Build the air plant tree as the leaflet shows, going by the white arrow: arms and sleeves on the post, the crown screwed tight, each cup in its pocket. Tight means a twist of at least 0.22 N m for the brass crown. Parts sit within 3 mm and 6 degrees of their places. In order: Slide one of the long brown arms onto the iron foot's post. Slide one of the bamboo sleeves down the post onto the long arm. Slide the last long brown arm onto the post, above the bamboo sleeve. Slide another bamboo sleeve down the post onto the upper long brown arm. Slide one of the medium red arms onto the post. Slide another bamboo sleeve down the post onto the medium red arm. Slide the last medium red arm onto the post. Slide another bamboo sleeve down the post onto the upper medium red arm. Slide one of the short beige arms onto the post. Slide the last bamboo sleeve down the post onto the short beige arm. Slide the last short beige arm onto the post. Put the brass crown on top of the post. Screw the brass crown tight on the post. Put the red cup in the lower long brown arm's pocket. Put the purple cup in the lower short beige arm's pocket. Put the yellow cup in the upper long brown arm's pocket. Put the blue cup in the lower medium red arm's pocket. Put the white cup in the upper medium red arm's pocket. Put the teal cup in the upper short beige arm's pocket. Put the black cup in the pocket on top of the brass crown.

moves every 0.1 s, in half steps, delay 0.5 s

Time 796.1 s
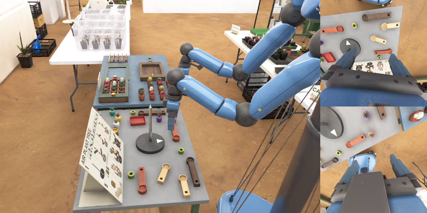C532 R539678593500600500519500598094e610639563 L517671489500600500482500402094e587637459

hold
L493496501
L479494504
L457488507
L436480514
L432484515
L444498511
L467510506
L487516501
L499514499
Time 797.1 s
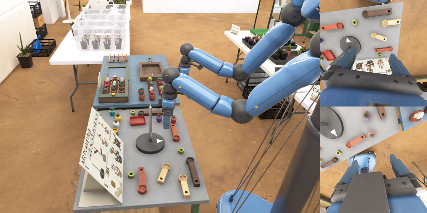C532 R539678593500600500519500598094e610639563 L509668490500600500482500402094e579631461

L501506499
hold
hold
hold
B501498503
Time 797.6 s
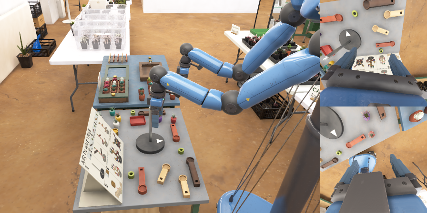C532 R538678593500600500519500598094e610639563 L500670492501600500482500402094e573626463

B504492512
B508484525
B512476537
B516469547
B519464556
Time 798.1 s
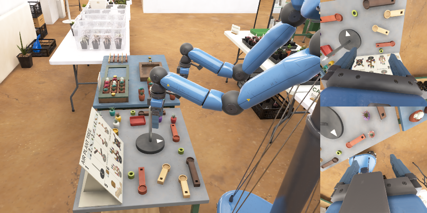C532 R539678593500600500518500598094e610639563 L500671492500600500482500402094e573626463

B522460564
B524456570
R500498497 B526453574
B526453575
B526453575
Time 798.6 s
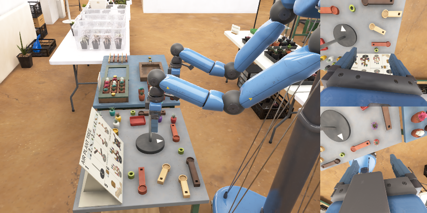C532 R519678588500600500503500600094e594639570 L497671482500600500497500400094e573626465

B525454573
B524457568
B521462561
B518467553
B514473543
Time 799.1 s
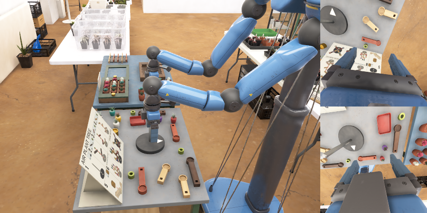C532 R486678572500600500475500597094e563639575 L494671464500600500525500403094e573626469

B510479532
B506487520
B503495509
hold
hold
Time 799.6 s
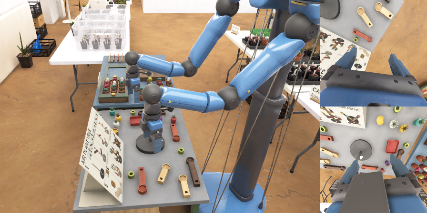C532 R465678555500600500456500590094e542639574 L495671451500600500544500410094e571626471

hold
hold
hold
R501504507500508500460
R505508514500520500460
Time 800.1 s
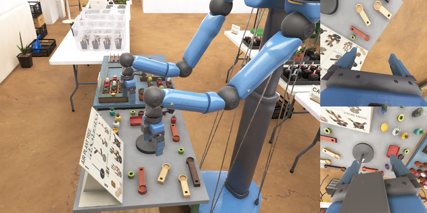C532 R461678549500600500451500587094e535639572 L496671447500600500549500413094e571626472

R512516524500536500460
R517524533500550500462
R519530540500562500500
R518530543500568500500
R518532546500568500500
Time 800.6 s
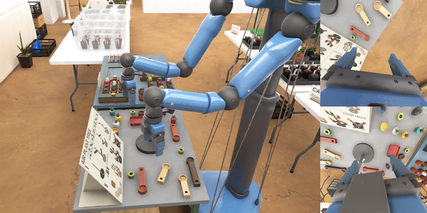C532 R461679551500600500458500591086e536640573 L496671447500600500549500413094e571626472

R518534546500568500500
R518532546500568500500
R520532544500568500500
R521532546501568501500
R521532546501568501500
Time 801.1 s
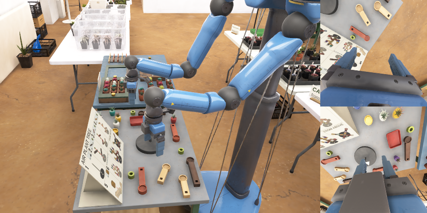C532 R465686560500600500508500600048e541642577 L496671447500600500549500413094e571626472

R520532544500568500500
R518532546500570500500
R518532546500570500500
R520532544500568500500
R520532544500568500500
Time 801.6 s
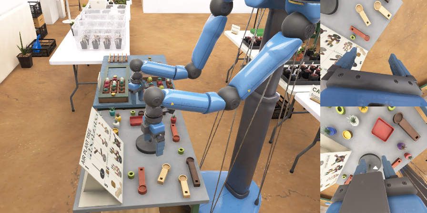C532 R471695573500600500567500574048e549646581 L496671447500600500549500413094e571626472

R520532544500568500500
R521532546501568499500
R520532547501568499500
R518532546501568501500
R520532544501568501500
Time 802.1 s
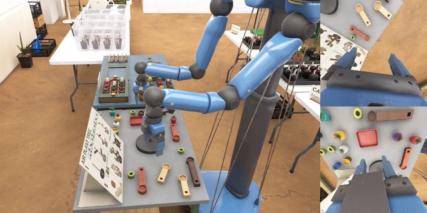C532 R476704586500600500599500517048e555648585 L496671447500600500549500413094e571626472

R520532544500568500500
R520532544500568500500
R520532544500568500500
R520532544501568501500
R518534543503566500500
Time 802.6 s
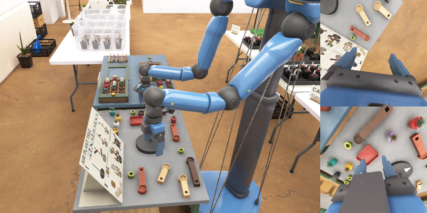C532 R482714600500600500585500447048e560649587 L496671447500600500549500413094e571626472

R516536540501560499500
R512538530500546500500
R508536520500530500500
R504528510501516501500
R503520503
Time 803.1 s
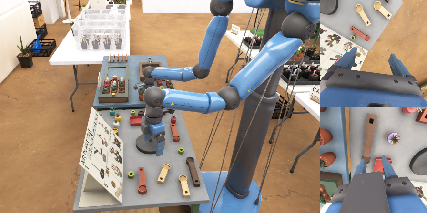C532 R487724612500600500535500406048e562649589 L496671447500600500549500413094e571626472

R503510500
R500502500
hold
hold
R496504498
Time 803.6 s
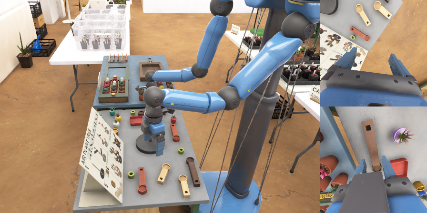C532 R488732617500600500510500400048e560648591 L496671447500600500549500413094e571626472

R490510495499498499500
R493526496
R499542499
R500544500
R499536501
R500524500
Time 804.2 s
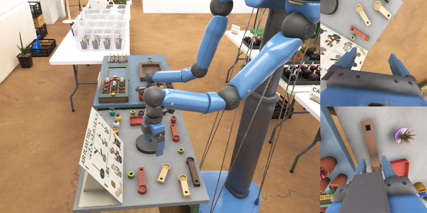C532 R488734617500600500511500401048e558648591 L496671447500600500549500413094e571626472

R501514499
R500506500
hold
hold
R501500499500500500469
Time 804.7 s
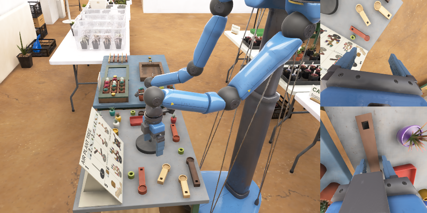C532 R487744616501600499511499401048e553647593 L496671447500600500549500413094e571626472

hold
hold
hold
hold
hold
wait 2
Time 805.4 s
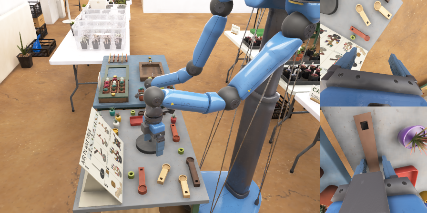C532 R487745616500600500511500401048e552646593 L496671447500600500549500413094e571626472

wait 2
R500490500
R500476500
R500456500500498500500
R499440496500492500500
R495436480500470500500
R490442466500448500500
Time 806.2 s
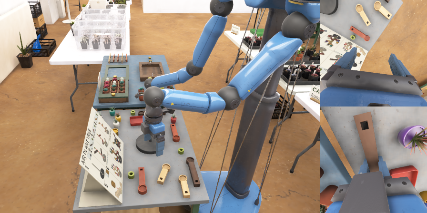C532 R487745616500600500511500401029e553647593 L496671447500600500549500413094e571626472

R487454460500436500500
R489468459499432499500
R487476457499432499500
R487478457500434500500
R489478459500434500500
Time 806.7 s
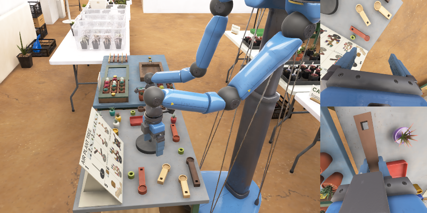C532 R486731613500600500527500404029e559648590 L496671447500600500549500413094e571626472

R489478459500432500500
R487478457499432499500
R487480457497434500500
R487480457499434501500
R489480459500432500500
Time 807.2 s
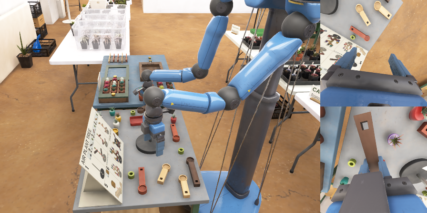C532 R483724603500600500575500434029e560648588 L496671447500600500549500413094e571626472

R489478459500432500500
R489478459499434499500
R487478457499434499500
R487478457500432500500
R487480457499432501500
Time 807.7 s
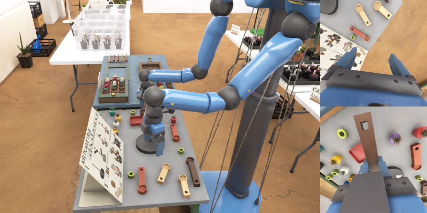C532 R480718591500600500600500493029e559648586 L496671447500600500549500413094e571626472

R487480457499434501500
R489478459500434500500
R489478459500432500500
R489478459499432499500
R489478459499434499500
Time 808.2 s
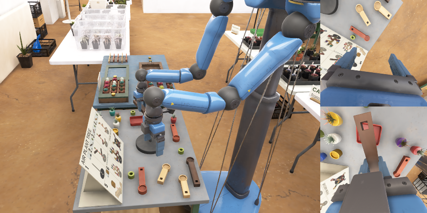C532 R477712579500600500584499555029e556648584 L496671447500600500549500413094e571626472

R487478457500434500500
R489480459500434500500
R490482463500442500500
R491484467499450501500
R494488479499464501500
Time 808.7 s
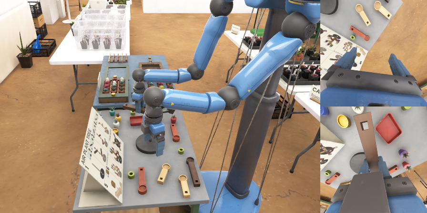C532 R473707567500600500533500594029e552647581 L496671447500600500549500413094e571626472

R496492487500480500500
R499496496500492500500
hold
hold
R501498499500500500500
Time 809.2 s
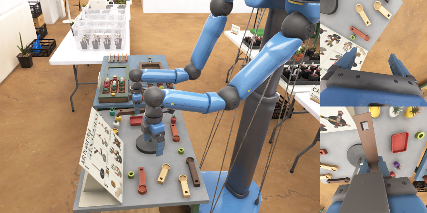C532 R470702557500600500476500597029e547645577 L496671447500600500549500413094e571626472

hold
B499498491
B497495475
B494491459
B493488447
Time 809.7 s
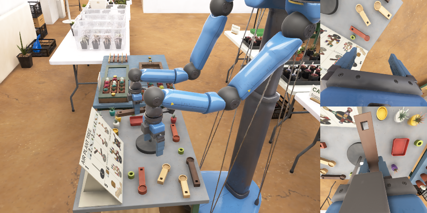C532 R470701555500600500467500594029e547645577 L496671447500600500549500413094e571626472

B492486438
B491485435
B491486438
B493489446
B495492458
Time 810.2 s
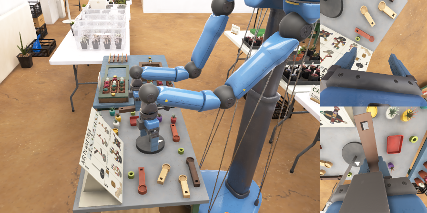C532 R471701567500600501474499597029e549645584 L490671457500600501543501410094e566626478

B497495474
R499498496
hold
hold
hold
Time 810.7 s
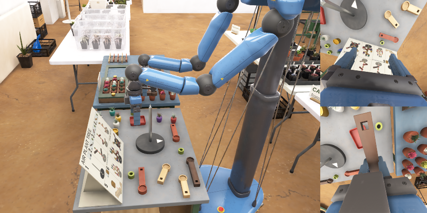C532 R480701611500600499497501600029e560645608 L473671500500600499521499402094e552626501

hold
hold
R500494494500492500500 L499506490498500507460
R498488483500482500500 L497516473498500516460
R494478467500466500500 L493532449495500530460
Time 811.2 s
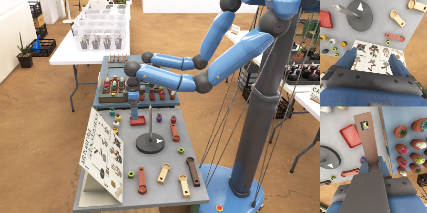C532 R483701618500600500501500600029e563645612 L471671507500600500516500401094e550626505

R493468455500452500500 L488546429493500542460
R492462447500442500500 L486552417493500548500
R489462442500436500500 L486550417493500551500
R486462442500434500500 L487546422493500551500
R486462442500434500500 L489542430493500545500
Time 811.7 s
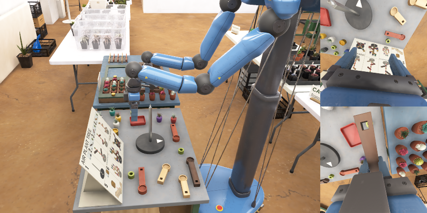C532 R483700617500600500495500600029e562645612 L471673505495600499516500401092e553629504

R483464441500434500500 L492540447493500534500
R483464441499434499500 L494538464495500524500
R485466440499434499500 L498532483
R485466440499434501500 L500524494498500504500
R488468440499434501500 L500512500
